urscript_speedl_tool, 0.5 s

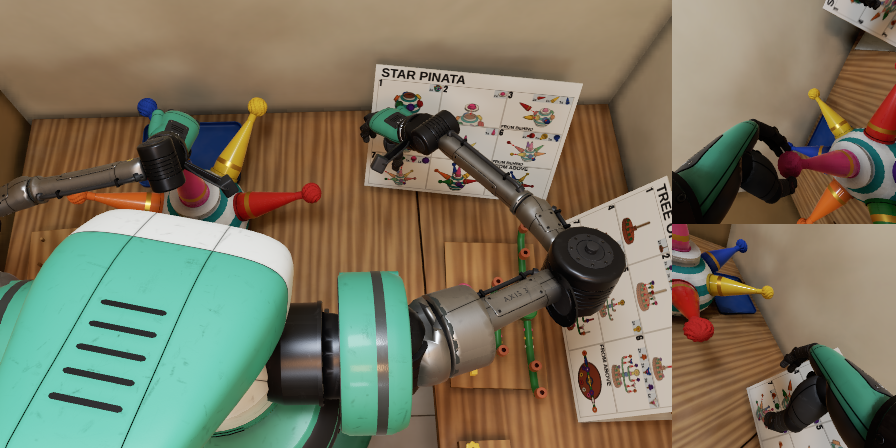R 88 1080 608, 1 100 0, -59 0 81, 70, tips 15 5 125, 23 89 126, 6 89 125, -10 40 66, -21 39 60. L -286 949 532, -40 91 13, -26 2 -96, 36, tips 12 -21 124, 23 -71 125, 6 -72 125, -10 -43 56, -22 -42 51. Base. Camera 1312, 0 92 38, 100 0 0

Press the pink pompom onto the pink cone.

speedl(in_tool([0.000, 0.000, 0.000, 0.00, 0.00, 0.00]), a=5) # right
rq_move(69) # right
set_thumb([0.000, 0.000, 0.000]) # right
set_index([0.000, 0.000, 0.000]) # right
set_middle([0.000, 0.000, 0.000]) # right
set_ring([0.000, 0.000, 0.000]) # right
set_little([0.000, 0.000, 0.000]) # right
speedl(in_tool([-0.065, -0.006, -0.067, -0.01, 0.01, 0.01]), a=5) # left
rq_move(125) # left
set_thumb([0.007, 0.014, 0.000]) # left
set_index([0.000, -0.014, 0.000]) # left
set_middle([0.000, -0.013, 0.000]) # left
set_ring([0.003, 0.008, 0.013]) # left
set_little([0.001, 0.005, 0.008]) # left
set_base([0.000, 0.000, 0.000])
